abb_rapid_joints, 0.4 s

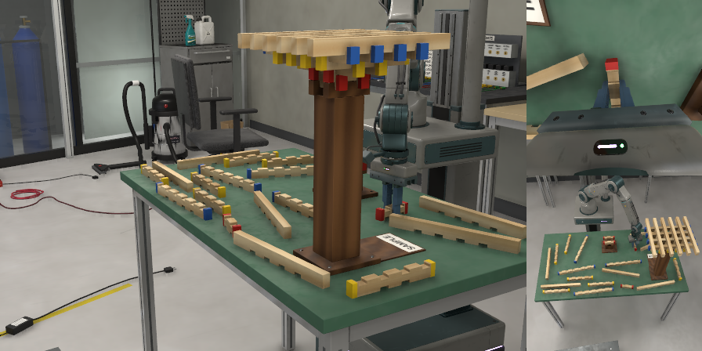R joints -49 48 0 103 0 29 39, 395 391 798, 0 1 -100, 19 -98 0, 17. Torso joints 529. Base. Camera 1345 1601 1293, -43 -87 -26, -89 45 -1
MoveAbsJ [-49.1,47.7,0.4,102.5,-0.4,29.4,39.0], vmax, fine, tool0;
g_MoveTo 17.2;
Set_torso [528.8];
Set_base [0.0,0.0,0.0];

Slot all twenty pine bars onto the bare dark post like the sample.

MoveAbsJ [-49.0,45.2,0.4,103.6,-0.4,30.8,38.9], vmax, fine, tool0;
g_MoveTo 0.3;
